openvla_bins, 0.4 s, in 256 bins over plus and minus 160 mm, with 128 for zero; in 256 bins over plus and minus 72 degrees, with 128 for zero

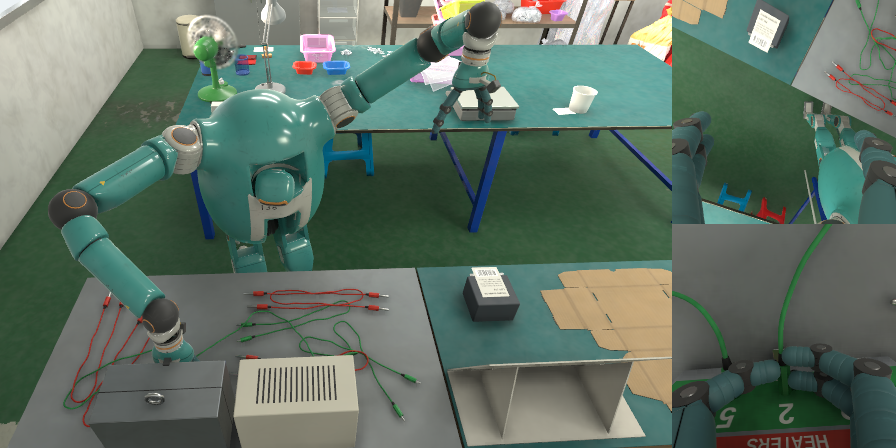R -369 382 1099, -1 81 59, 100 -2 3, 2, tips 0 -11 129, 12 7 131, -12 10 131. L 305 -250 1114, -2 76 65, -89 28 -35, 126, tips 0 75 145, 12 -74 147, -12 -74 147. Base. Camera 1052, 2 -76 -65

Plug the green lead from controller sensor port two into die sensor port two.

128 125 124 128 128 128 34 128 109 138 128 148 135 128 145 135 128 128 128 128 128 128 255 128 128 128 128 128 128 128 128 128 128 128 128
